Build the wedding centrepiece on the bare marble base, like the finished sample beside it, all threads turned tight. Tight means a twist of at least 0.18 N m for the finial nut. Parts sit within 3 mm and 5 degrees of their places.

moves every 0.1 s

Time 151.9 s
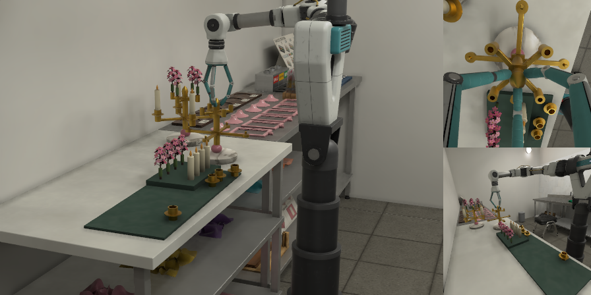C515 R493628879500600499563499422021t500484698i515509699m485510699e578544854

R500497499500570499500
R501498499501570500500i475490490m523483489
R501497499501566500500
R501497499501548500500
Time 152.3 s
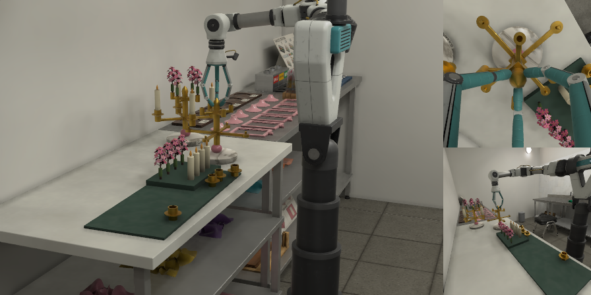C515 R493628879500600500489500401021t500484698i516508699m485510699e579543854

hold
hold
R500497499500503500500i474492490m522482489
hold
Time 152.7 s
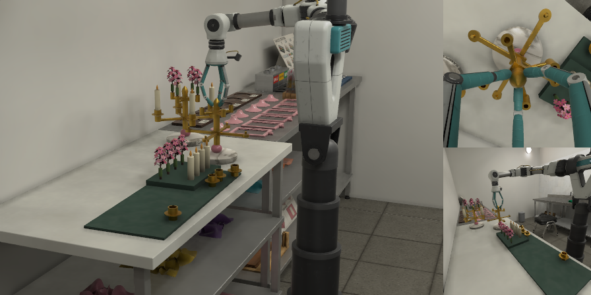C515 R493628879500600500466500406021t500484698i516508699m486510699e579543854

hold
R500497499500514500500e497498500
R500497499500528500500i473493490m521481489
R501497499500538500500
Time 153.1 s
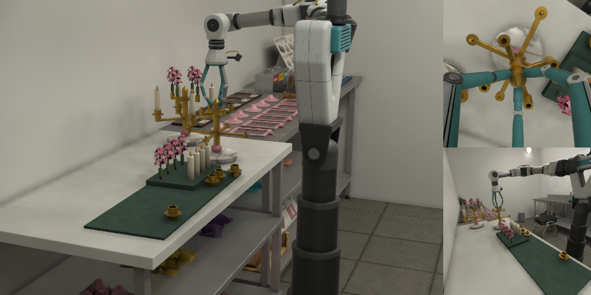C515 R493628879500600499454499411021t500484698i516508699m486510699e578543854

R501497499501540500500
R501497499501529500500
hold
R500497499500507500500
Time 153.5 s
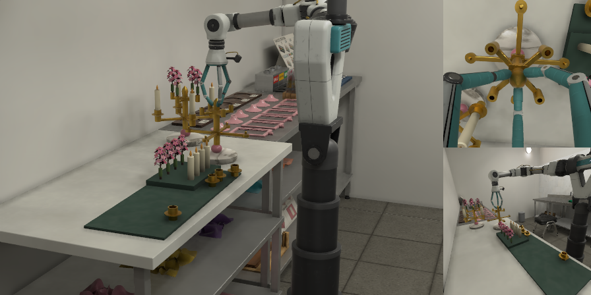C515 R493628879500600500427500432021t500484698i516508699m486510699e578543854

hold
Ri472495489m520480489
hold
R500497499501507500500t500521493i464490485m528476485
